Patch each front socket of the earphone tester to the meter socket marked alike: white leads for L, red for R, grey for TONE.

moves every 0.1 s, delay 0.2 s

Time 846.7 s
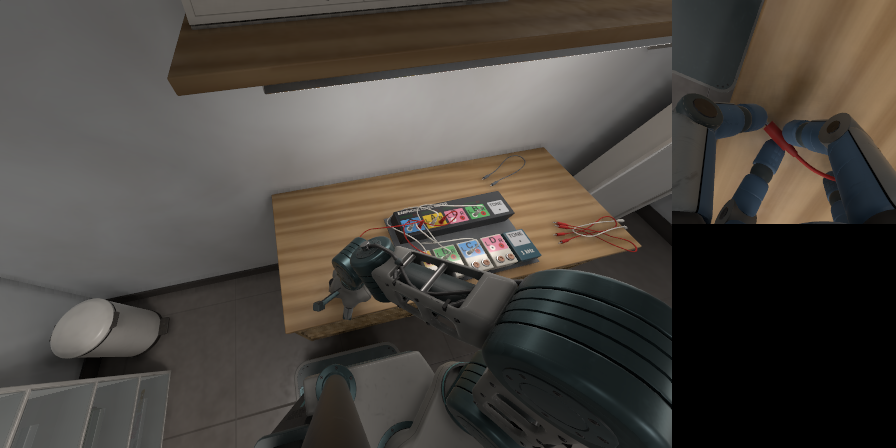C559 R510662288500600500515500599081t500467657i512500658m500567663r487500658e546546251 E578560

hold
hold
Ri494500498m500497499r506500497
Ri491500496m500480496r511500495
Ri487500494m500484498r515500493
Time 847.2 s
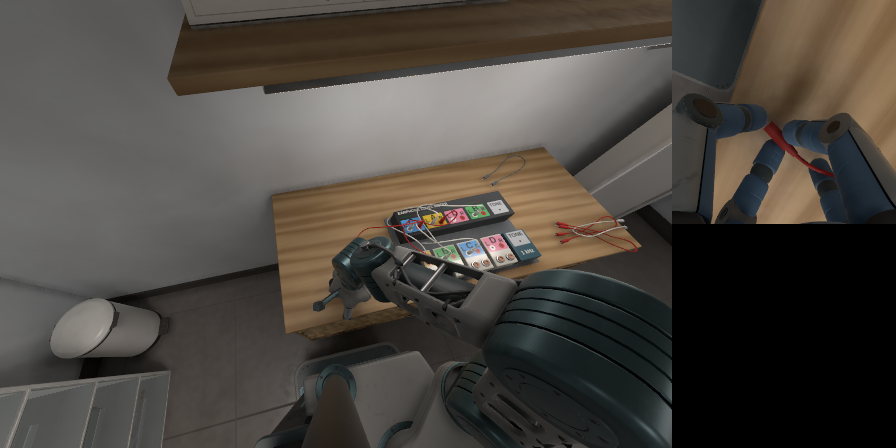C559 R510662288500600500515500599062t500467657i512500658m500548663r487500658e546546251 E578560

Ri484500491m500486498r516500492
Ri483500490m500488498r517500490
Rm500488498r517500490
Ri483500490m500488498
Rm500488498
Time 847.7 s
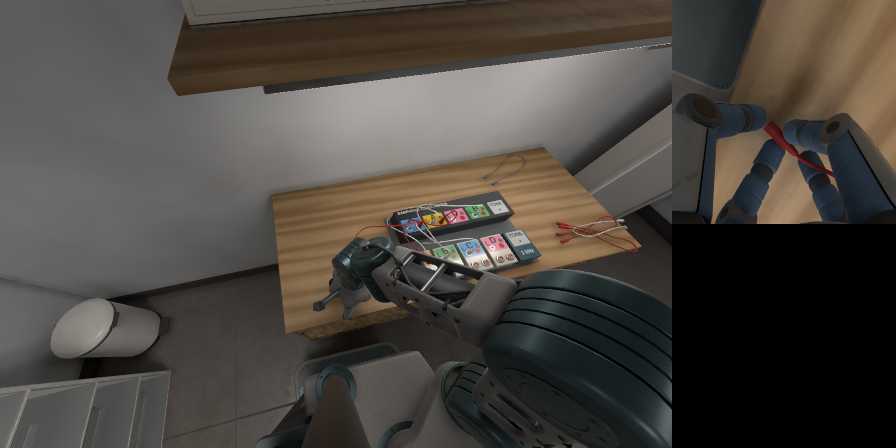C559 R510662288500600500515500599045t500467657i512500658m500531661r488500658e546546251 E578560

hold
hold
Ri492500496m500490497r508500496
Ri488500494r512500493
Ri484500492r517500491
